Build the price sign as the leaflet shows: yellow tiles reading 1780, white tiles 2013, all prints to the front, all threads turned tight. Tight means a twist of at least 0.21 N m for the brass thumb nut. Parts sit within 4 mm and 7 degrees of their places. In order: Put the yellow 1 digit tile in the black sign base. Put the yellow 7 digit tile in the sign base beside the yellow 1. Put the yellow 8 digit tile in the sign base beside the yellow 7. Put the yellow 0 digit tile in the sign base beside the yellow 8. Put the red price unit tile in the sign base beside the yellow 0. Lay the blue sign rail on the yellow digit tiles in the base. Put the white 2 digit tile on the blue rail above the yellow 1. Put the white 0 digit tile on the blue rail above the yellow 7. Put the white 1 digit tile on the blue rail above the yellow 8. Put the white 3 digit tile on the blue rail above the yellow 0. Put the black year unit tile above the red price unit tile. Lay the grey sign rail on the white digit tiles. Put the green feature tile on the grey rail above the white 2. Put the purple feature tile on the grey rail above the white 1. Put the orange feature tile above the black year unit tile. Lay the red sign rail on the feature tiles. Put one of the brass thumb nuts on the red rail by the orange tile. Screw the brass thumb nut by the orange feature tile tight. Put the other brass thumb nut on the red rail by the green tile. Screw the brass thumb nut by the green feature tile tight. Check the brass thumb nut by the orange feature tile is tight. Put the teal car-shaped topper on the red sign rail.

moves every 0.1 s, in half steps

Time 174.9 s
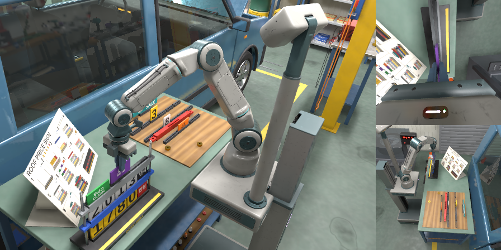C534 R461699465499600500584500446005e527605511

R500500500500502500508
R499502498
R499506494
R497508495
R498510497
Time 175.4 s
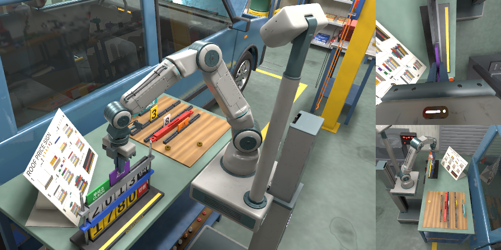C534 R460700464499600500584500446006e526605510

R500512500
R501512502
R500510500
R500510500
R500512500
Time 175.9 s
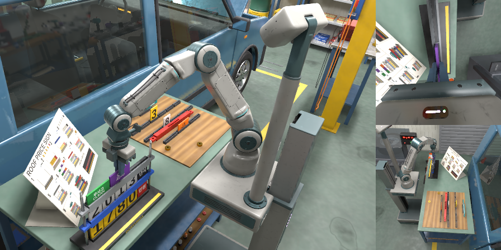C534 R460703464499600500584500446006e525606510

R501512502
hold
R500502500
R500502500500500500508
hold
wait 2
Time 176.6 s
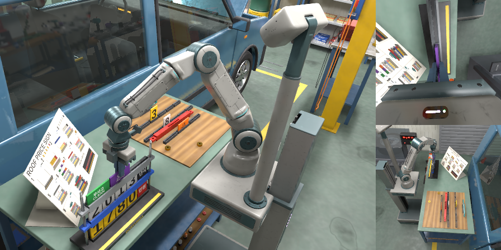C534 R460704464499600500584501446006e525607510

R500502500500500500522
hold
hold
hold
R500490500
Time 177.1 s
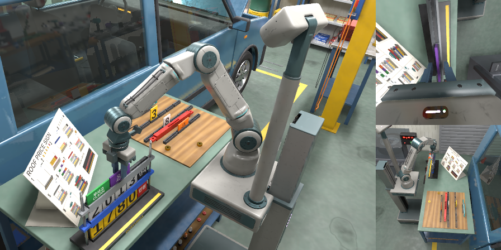C534 R460705464499600500584501446028e524607510

R500470500
R503448510
R507434533
R514440561
R520466588
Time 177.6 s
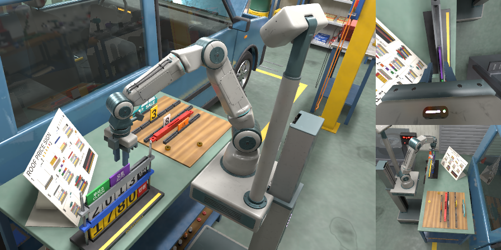C534 R462692471499600500584501446028e532602513

R523494606
R524512613
R527518613
R530522610
R531524609
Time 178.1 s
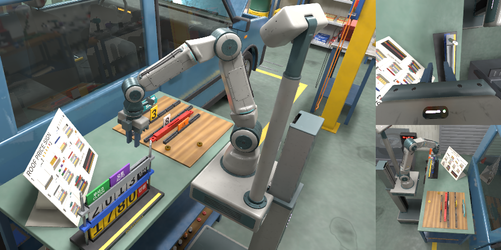C534 R469695499499600500584501446028e544596520

R533528608
R535528607
R539530606
R541530605
R541530605
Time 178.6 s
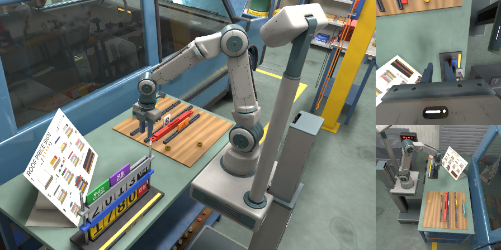C534 R478702526499600500584501446028e551595526

R540530604
R542532603
R544532602
R545532603
R543530604
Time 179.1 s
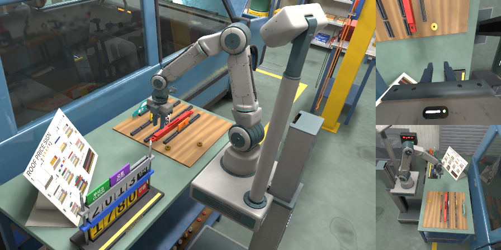C534 R488710550499600500584501446028e554595533

R543532604
R542532603
R544532602502498499500
R542532603
R542532603
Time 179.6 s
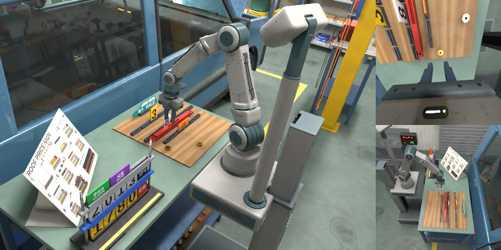C534 R501719580500600501585501447028e553599545

R544534602
R544534602e509530569
R542538603e511534572
R541542601e508538571
R540548595e503542567
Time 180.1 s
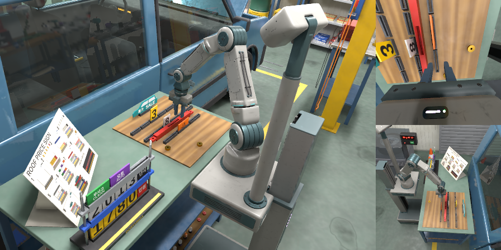C534 R512728607500600501584500447028e555607563

R536554583
R529558568
R517552543
R509540520
R503520505
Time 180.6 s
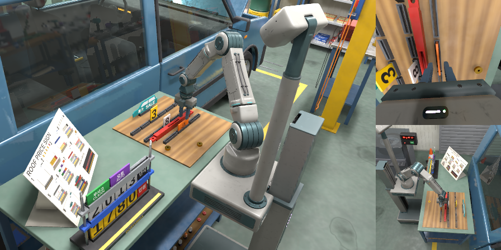C534 R519741621500600501584500446028e555617576

R500506500
hold
hold
R500524500
R500546500
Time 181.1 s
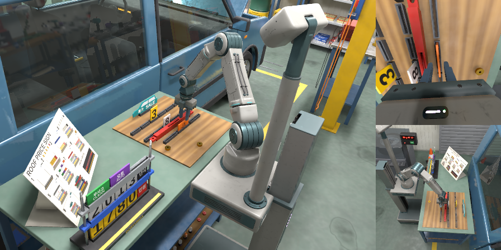C534 R519744622500600501584501446028e554618577

R499546498
R499528498
R502512499
R500506500
hold
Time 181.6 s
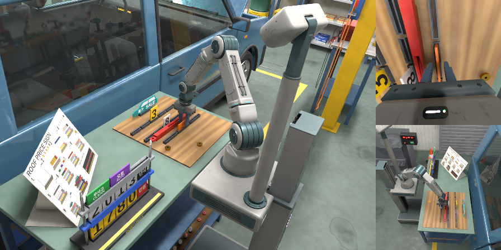C534 R519751621500600501584501446028e552622580

hold
R500498500500500500472
hold
hold
R500500500
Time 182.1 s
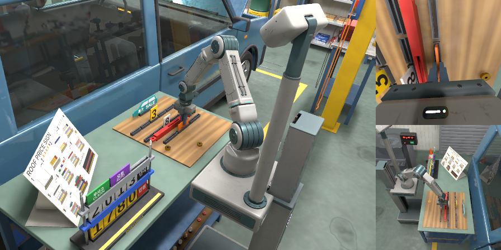C534 R519751622500600501584501446005e552622580

R500496500
R500478500
R500454496
R492432477
R482422455
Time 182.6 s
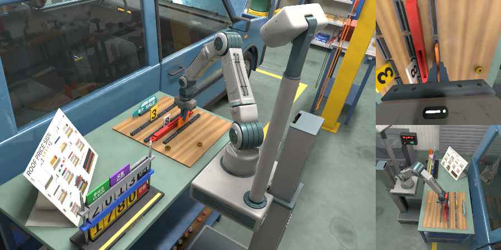C534 R517741619500600501584501446005e554617576

R470426430
R464438412
R459448404
R457454400
R459458399
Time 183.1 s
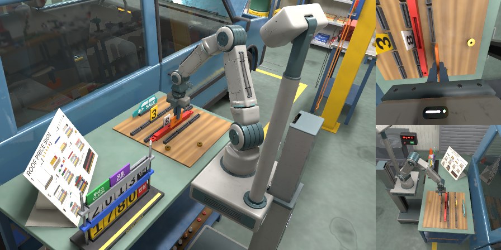C534 R507726595500600501584501446005e554604558

R459460399
R458462397
R456464398
R456464398
R456462398
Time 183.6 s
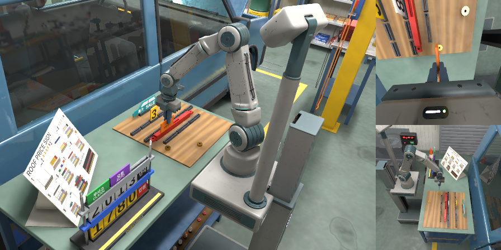C534 R496716569500600501584501446005e553598542

R458462397
R458464397
R458464397
R456464398
R458464397
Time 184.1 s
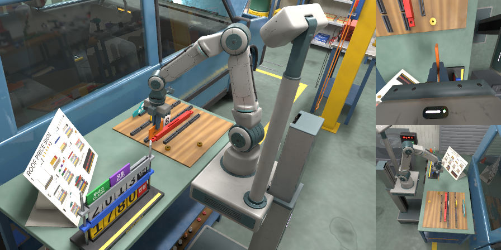C534 R486708545500600501584501446005e554595530

R458464397
R459466399
R458466397
R460466396
R463468394
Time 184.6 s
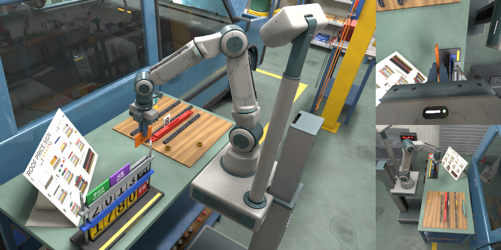C534 R475698518500600501584501446005e550595524

R467472392
R474478393
R495492397
R515510409
R528524440498502501500
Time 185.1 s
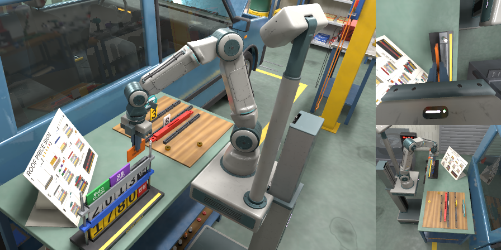C534 R472696489500600501584501446005e544596519

R528528473
R517518493
R506506499
hold
hold
